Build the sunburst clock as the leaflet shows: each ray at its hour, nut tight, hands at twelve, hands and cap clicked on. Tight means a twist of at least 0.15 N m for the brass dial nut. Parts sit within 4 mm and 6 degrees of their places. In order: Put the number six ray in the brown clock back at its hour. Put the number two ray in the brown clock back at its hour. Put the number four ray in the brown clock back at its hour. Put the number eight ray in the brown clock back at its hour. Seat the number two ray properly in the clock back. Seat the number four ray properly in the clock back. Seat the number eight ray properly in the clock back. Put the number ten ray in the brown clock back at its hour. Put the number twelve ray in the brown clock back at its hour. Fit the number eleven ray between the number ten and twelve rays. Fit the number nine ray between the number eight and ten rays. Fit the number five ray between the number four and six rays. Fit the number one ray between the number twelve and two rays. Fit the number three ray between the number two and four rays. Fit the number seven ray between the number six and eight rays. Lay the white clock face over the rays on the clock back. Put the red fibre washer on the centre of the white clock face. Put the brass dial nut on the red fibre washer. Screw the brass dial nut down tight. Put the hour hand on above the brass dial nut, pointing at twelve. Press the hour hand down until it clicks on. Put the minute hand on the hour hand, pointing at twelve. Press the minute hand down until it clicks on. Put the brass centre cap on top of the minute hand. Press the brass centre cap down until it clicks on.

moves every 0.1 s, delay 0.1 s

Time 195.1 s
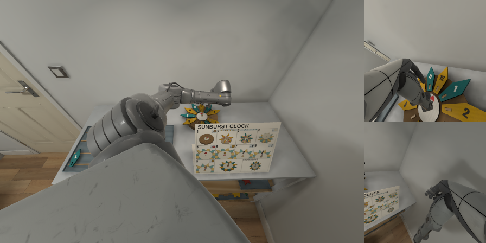C549 R585535283500600500585500553104t509490633i525612635m507613635r489613631e617488202 L537663428500600499581500441015t516472622i518427624m507453580r489457571e485593369 E559550

L440501473497504501500e437493500
L441499473496504501500e439487497
L441497473496504501500e442480496
L442498473496504501500
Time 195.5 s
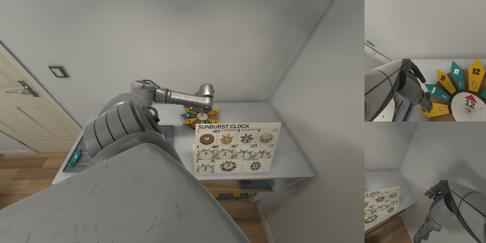C549 R586535283500600500585500552104t509490633i525612635m507613635r489613631e618488202 L512663417499600496577498436015t516472622i518427624m507453580r489457571e456590369 E559550

L445503475496504501500
L451508478497503501500
L467513485498502501500
L484515492
